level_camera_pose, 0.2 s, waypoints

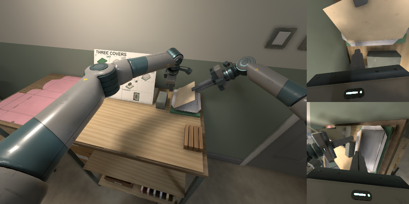R 237 417 586, -74 64 18, 63 77 -15, 1. L 117 467 662, 8 94 33, -23 34 -91, 0. Base. Camera 540, 0 66 75, 100 0 0
R559604396426564518563577485001 L529617415508594533477534409000 B500500500

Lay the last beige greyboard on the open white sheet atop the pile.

R560604396426565518563576484030 L529617415509594533477534409000
